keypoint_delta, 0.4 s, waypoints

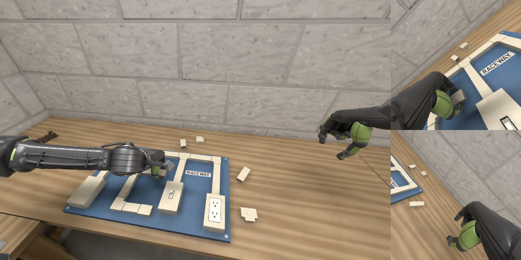R 353 265 284, 0 100 1, -14 -1 99, 25, tips 15 19 125, 15 75 125, 6 43 74, -10 40 66, -21 39 59. L -132 464 358, 3 100 5, -17 6 -98, 16, tips 14 -26 124, 15 -69 125, 6 -45 62, -10 -43 56, -22 -41 51. Base. Camera 496, 0 60 80, 100 0 0

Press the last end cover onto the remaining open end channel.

R500500501499501503500501494t500500500i500499500m500500499r500500500l501500500 L535472506501502488505500514t500510500i500492500m500502507r500502503l500501504 B499500500
